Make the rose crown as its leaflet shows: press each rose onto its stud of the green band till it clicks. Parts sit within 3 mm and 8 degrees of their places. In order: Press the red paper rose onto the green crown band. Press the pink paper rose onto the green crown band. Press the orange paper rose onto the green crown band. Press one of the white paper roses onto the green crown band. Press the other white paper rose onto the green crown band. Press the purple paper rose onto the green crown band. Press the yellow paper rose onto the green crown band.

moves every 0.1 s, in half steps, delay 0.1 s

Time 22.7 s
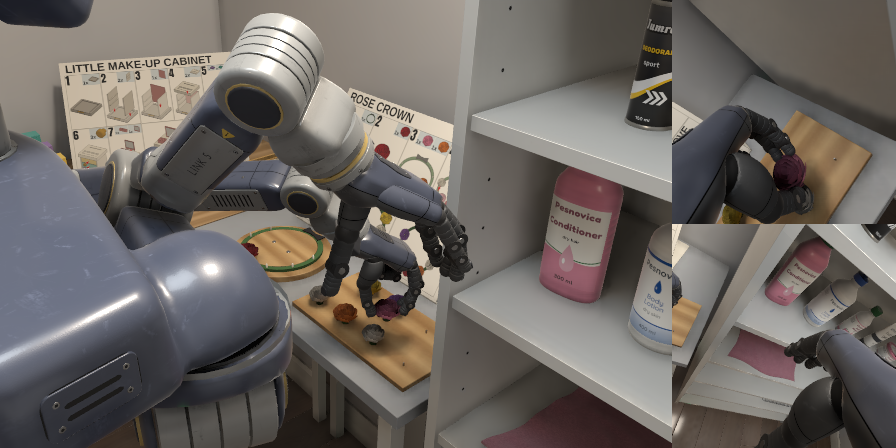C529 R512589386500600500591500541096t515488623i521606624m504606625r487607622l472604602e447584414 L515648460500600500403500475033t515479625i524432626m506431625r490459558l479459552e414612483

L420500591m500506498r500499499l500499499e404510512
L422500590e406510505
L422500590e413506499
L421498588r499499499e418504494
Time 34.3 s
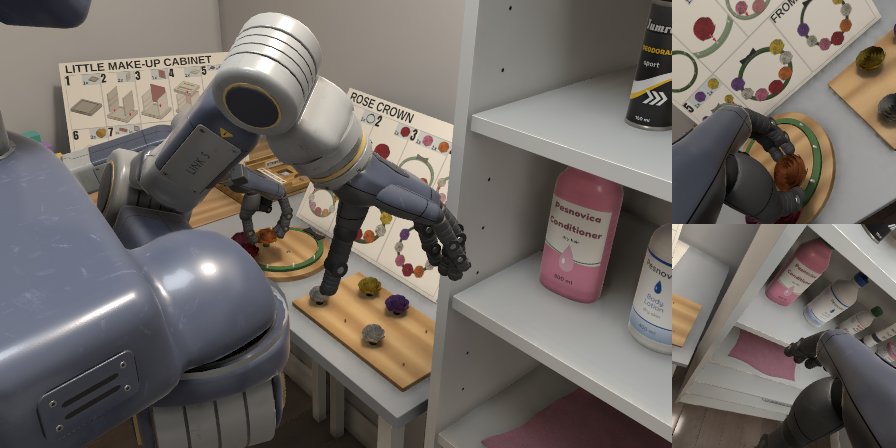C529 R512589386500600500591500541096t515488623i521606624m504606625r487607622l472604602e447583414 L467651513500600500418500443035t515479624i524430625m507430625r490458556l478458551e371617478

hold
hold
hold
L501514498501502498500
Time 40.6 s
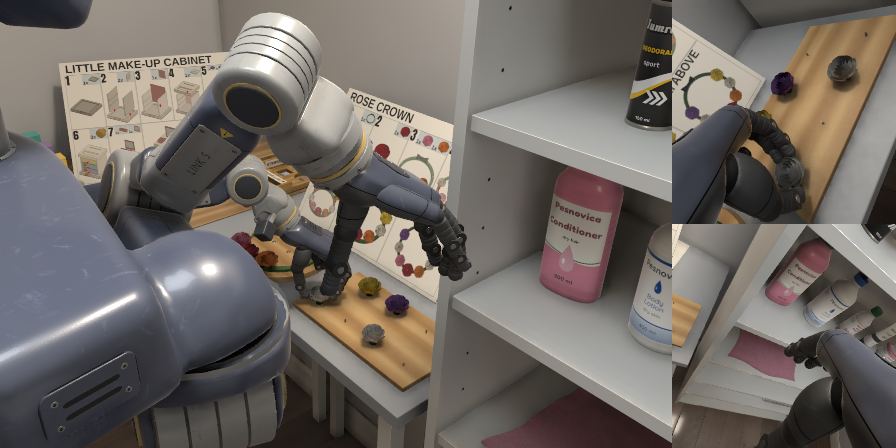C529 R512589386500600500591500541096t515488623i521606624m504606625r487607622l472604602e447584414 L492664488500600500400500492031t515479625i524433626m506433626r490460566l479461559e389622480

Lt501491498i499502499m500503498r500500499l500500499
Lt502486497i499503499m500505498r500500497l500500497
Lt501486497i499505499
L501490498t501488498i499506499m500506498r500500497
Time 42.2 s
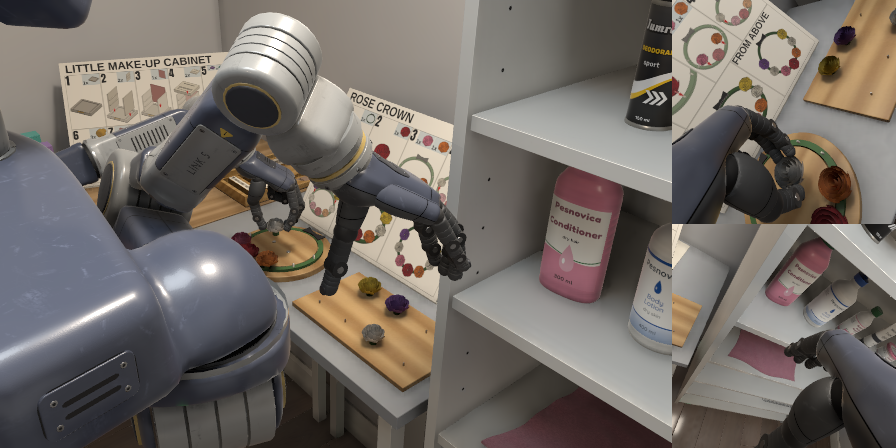C529 R512589386500600500591500541096t515488623i521606624m504606625r487607622l472604602e447584414 L469648523500600500400500492029t515477624i523433626m506433625r490458556l478459551e379613482

L447498577e508486506
L456502563e512486507
L467506548
L481510530
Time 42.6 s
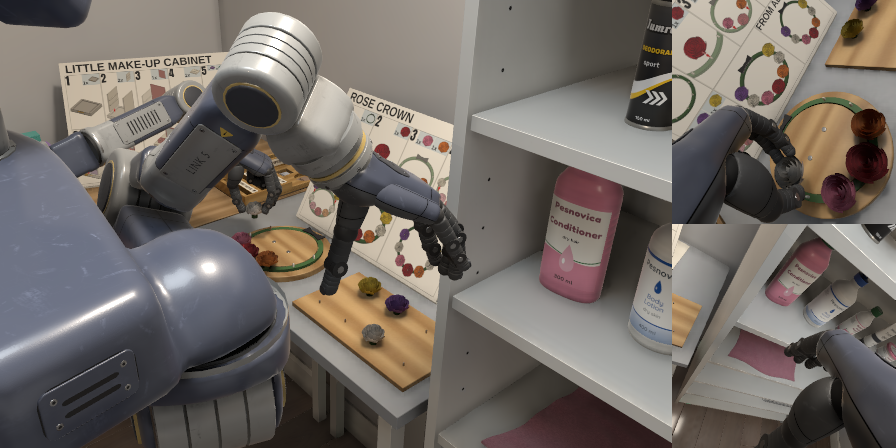C529 R512589386500600500591500541096t515488623i521606624m504606625r487607622l472604602e447583414 L457649540500600500400500492029t515477624i523433626m506433625r490458556l478459551e381609484

L491510513
L497506503
hold
hold
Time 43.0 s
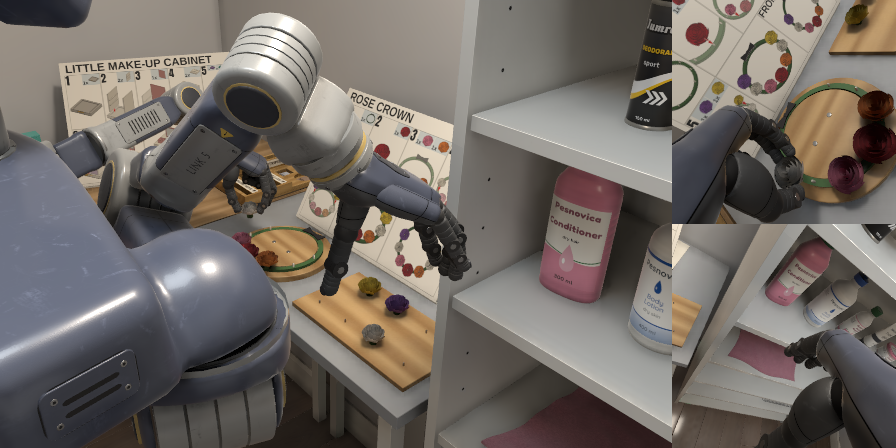C529 R512589386500600500591500541096t515488623i521606624m504606625r487607622l472604602e447583414 L456651542500600500400500492029t515477624i523433626m506433625r490458556l478459551e382610484

L499514496
L499530496
L498532499
L500528498
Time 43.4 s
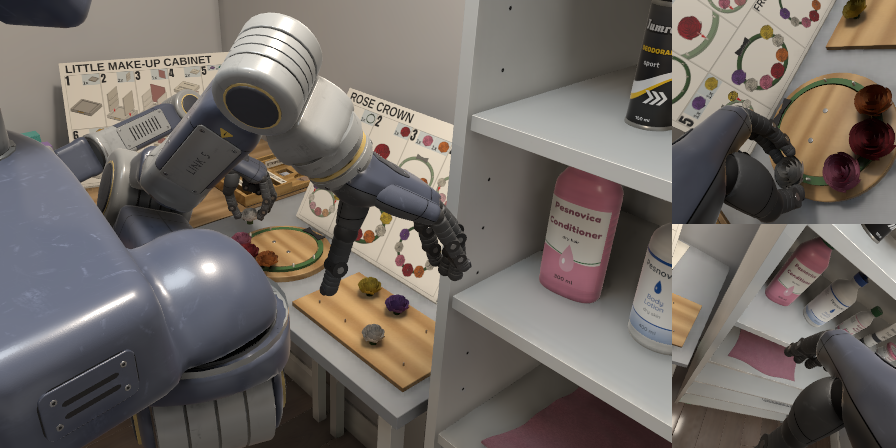C529 R512589386500600500591500541096t515488623i521606624m504606625r487607622l472604602e447583414 L455657542500600500400500492029t515477624i523433626m506433625r490458556l478459551e382612483

L499520496t499488497i500506498r500499499
L501512496
L500508498
L500506498
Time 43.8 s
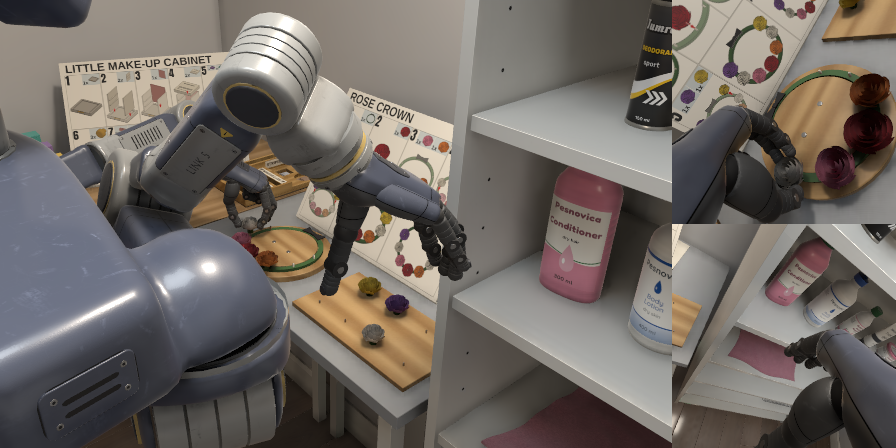C529 R512589386500600500591500541096t515488623i521606624m504606625r487607622l472604602e447583414 L455661542500600500400500492029t514477624i524434625m506433625r490457556l478459551e382614482

L501502498t502488498i499505499
L501500496
hold
hold
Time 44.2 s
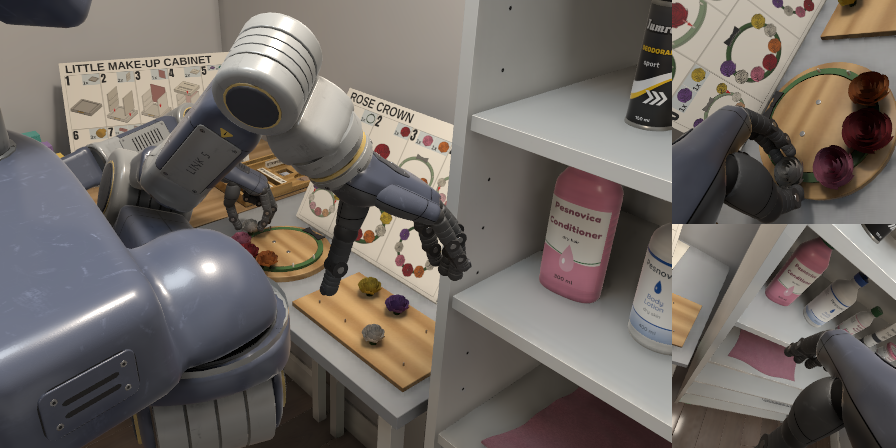C529 R512589386500600500591500541096t515488623i521606624m504606625r487607622l472604602e447583414 L455661542500600500400500492029t515477624i524433625m506433625r490457556l478459551e382615482

L500502498t501485497i499507498m500508498r499500500
L500506498t502476494i498512497m499512496r500500501
L501508498t503471490i498515495m499515494
L501508498
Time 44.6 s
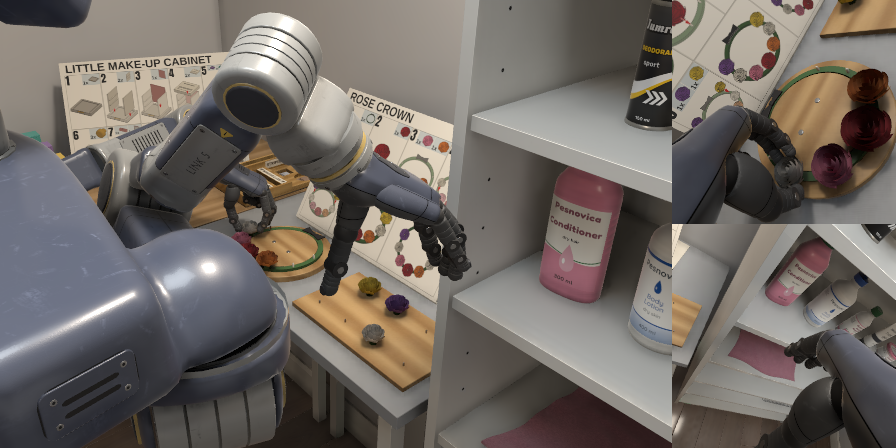C529 R512589386500600500591500541096t515488623i521606624m504606625r487607622l472604602e447583414 L455662542500600500400500492027t515476624i524434625m506434625r490457556l478459551e383615482

L499508496t503470490i498515495m500515494r500499500
L499510496
Li498514496r499500499
hold
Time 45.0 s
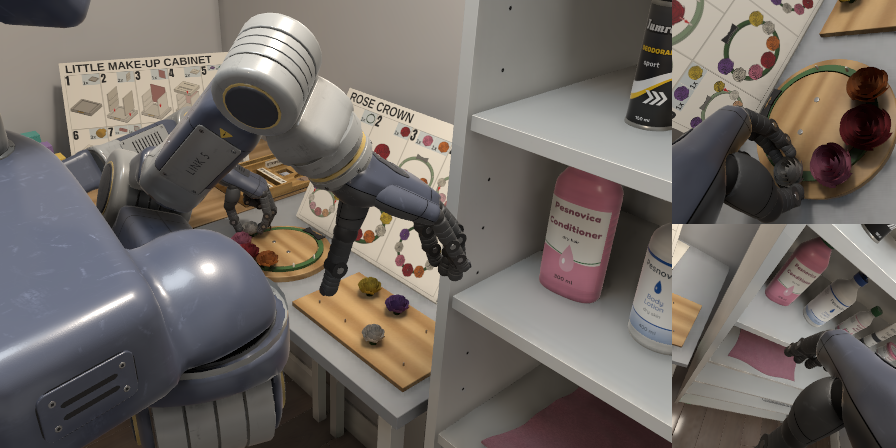C529 R512589386500600500591500541096t515488623i521606624m504606625r487607622l472604602e447584414 L455663542500600500400500492027t515476624i524435625m506434625r490457556l478459551e383616482

L500502498
L499496496
L499494496
L499492496
hold
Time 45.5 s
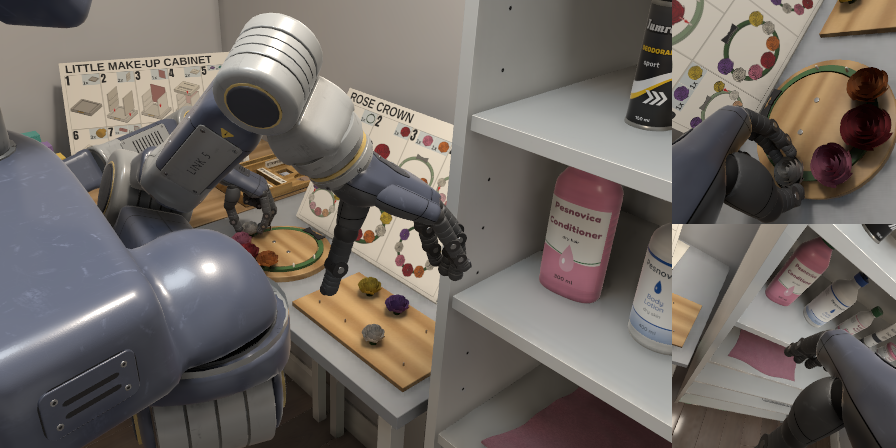C529 R512589386500600499591500541096t515488623i521606624m504606625r487607622l472604602e447583414 L455662542500600500400500492027t515476624i525435625m506434625r489457556l478459551e383615482

hold
hold
hold
L501500498t501484496i498507498m500507498
Lt501500500i500501500m500501500
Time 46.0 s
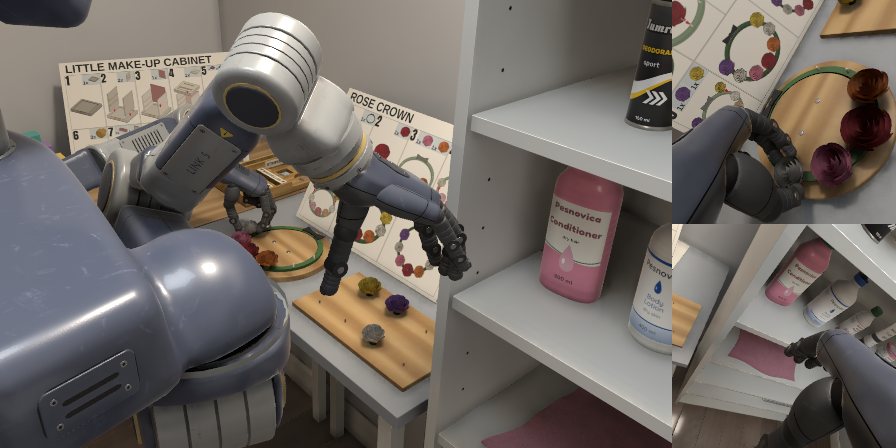C529 R512589386500600500591500541096t515488623i521606624m504606625r487607622l472604602e447583414 L455662542500600500400500492027t515476624i525435625m506434625r489457556l478459551e383615482

L500500498t500501500i500499500m500499500
L500500498t500502500i500497500m500497500
Lt500502500i500496500m500496500e500494502
Lt500506500i500491500m500491500r500501502l500501501
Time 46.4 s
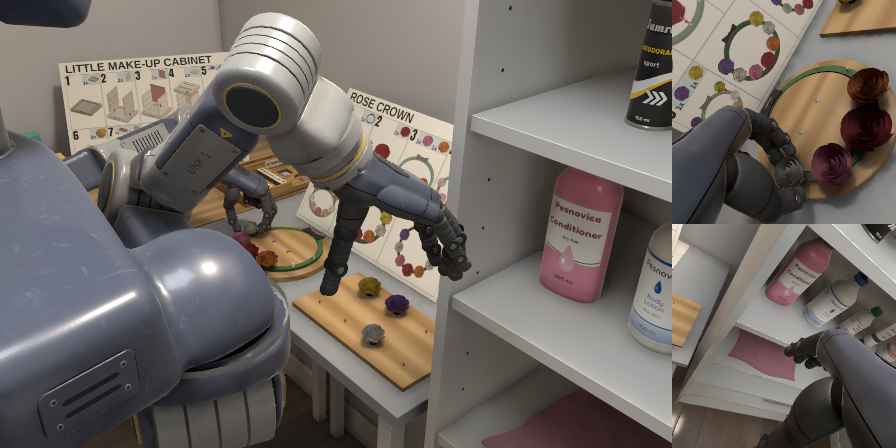C529 R512589386500600500591500541096t515488623i521606624m504606625r487607622l472604602e447583414 L455663542500600500400500492034t516480624i525431625m506431625r489457556l478459551e383615482

L499488496t500512500i500486500m500486500r501503503l500501504
L501476496t499509500i499488500m500489500r500502506l500501503
L502458493r500501504l501501506
L508446483t500501500r500500503l501501504
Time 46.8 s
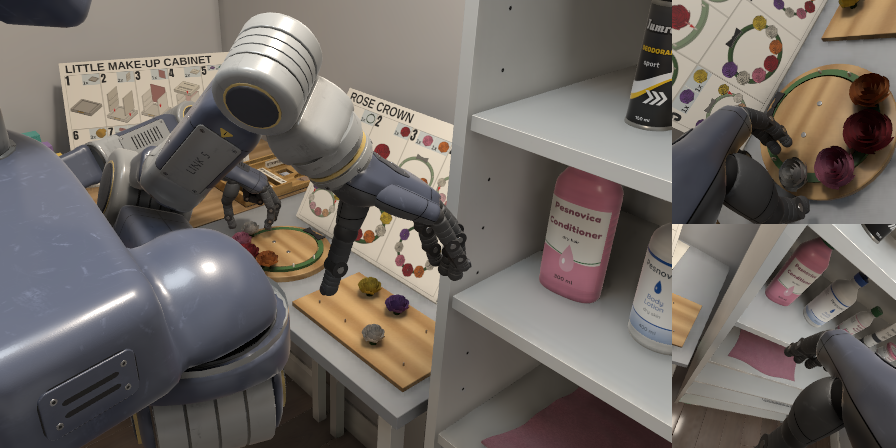C529 R512589386500600500591500541096t515488623i521606624m504606625r487607622l472604602e447583414 L455659542500600500400500492056t515489624i524418625m506418625r490460560l478460554e382614483

L527454458500494500500r500500502l501501504
L547470432500488500500t500499500r500500502e480502495
L560486412500482500500r500500502e482506494
L566494403500476500500r500500502e490510494
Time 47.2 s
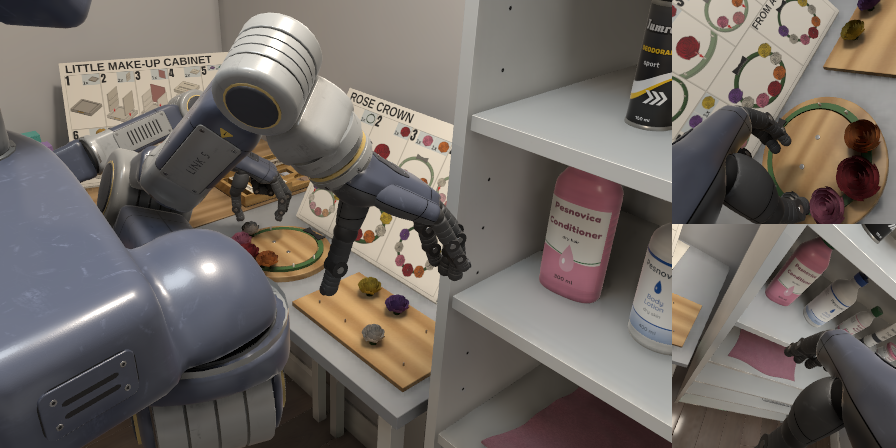C529 R512589386500600500591500541096t515488623i521606624m504606625r487607622l472604602e447583414 L463651532500600500401500485057t515490624i524417625m506417625r490460564l479461559e379612482

L569498398500474500500r500500502e503508497
L569498398500472498500e519504503
L571498399500470498500e535502508
L569500400498468500500e550500510
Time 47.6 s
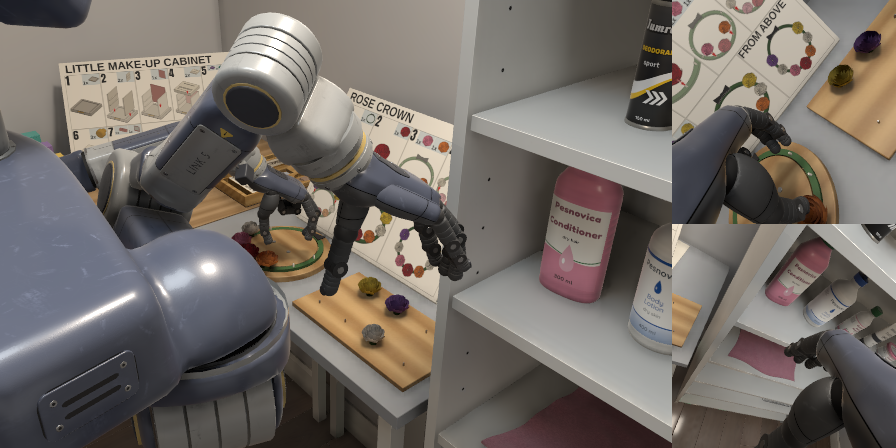C529 R512589386500600500591500541096t515488623i521606624m504606625r487607622l472604602e447584414 L481651507500600501407500463057t515489624i524417625m506417625r490460566l479461559e381614482

L569500398498468500500e566500510
L569498398500468500500e581500508
L569498400500468500500e596500503
L570498402500470498500e606498494
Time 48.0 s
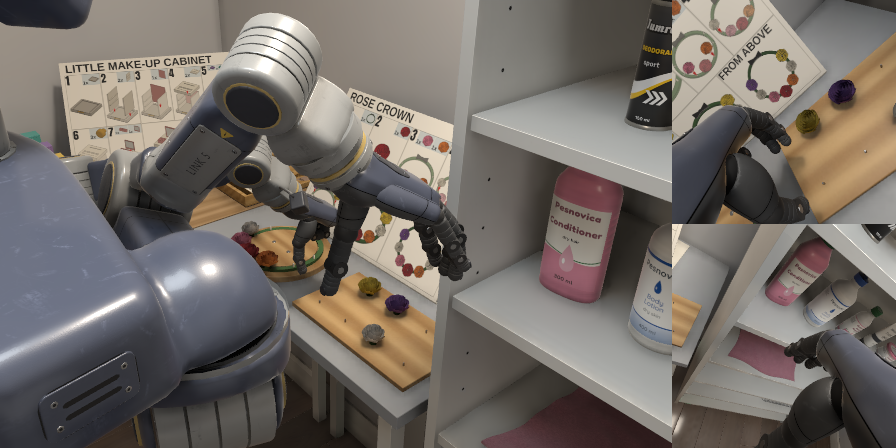C529 R512589386500600500591500541096t515488623i521606624m504606625r487607622l472604602e447584414 L497651485500600500419500441057t515489624i524417625m506417625r490460566l479461559e399614484

L568498402500472498500e613498484
L565500405500474500500e611496476
L554506420500478500500e596498471
L542514438500482500500e573502471
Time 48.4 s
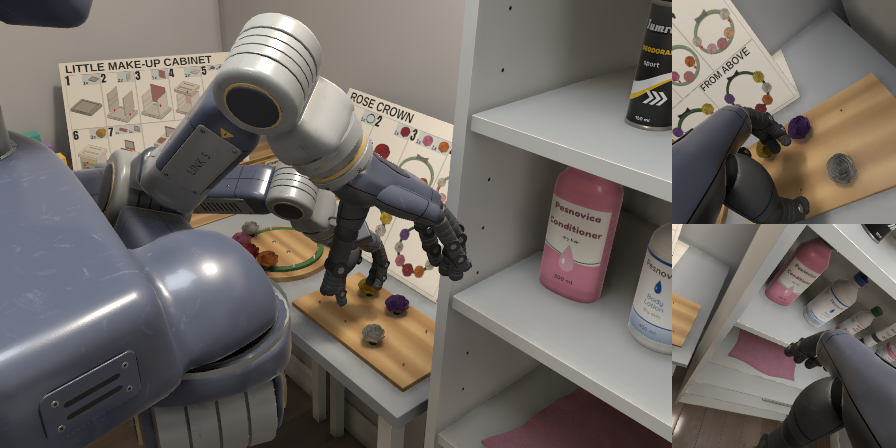C529 R512589386500600500591500541096t515488623i521606624m504606625r487607622l472604602e447584414 L510651467500600500431500428057t515489624i524417625m506417625r490460566l479461559e417613481

L524520463
L509522485
L501514496
hold
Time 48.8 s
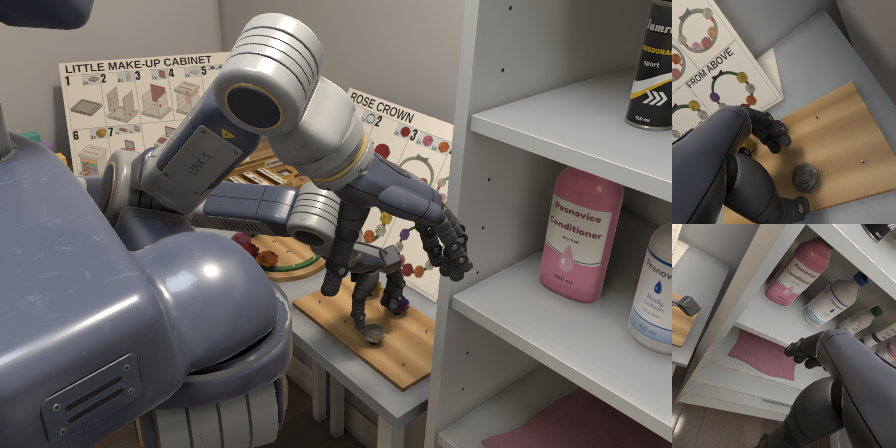C529 R512589386500600500591500541096t515488623i521606624m504606625r487607622l472604602e447584414 L514655461500600500435500424057t515489624i524417625m506417625r490460566l479461559e428615477

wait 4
L498500499
hold
hold
hold
L500516500t500495500i500505500m500505500
